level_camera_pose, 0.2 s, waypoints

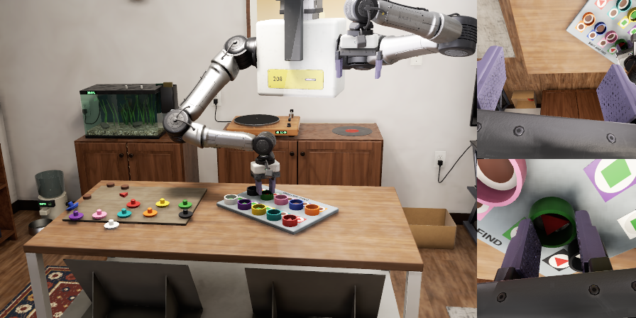R 75 653 1706, 0 100 0, -97 0 -26, 38. L 325 203 1406, 0 100 0, -93 0 37, 94. Base. Camera 705, -1 30 95, 100 3 0
R519663677500600500403500474038 L581551602500600500407500537094 B500500500

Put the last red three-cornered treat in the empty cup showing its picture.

R518659677500600500403500475038 B500500499
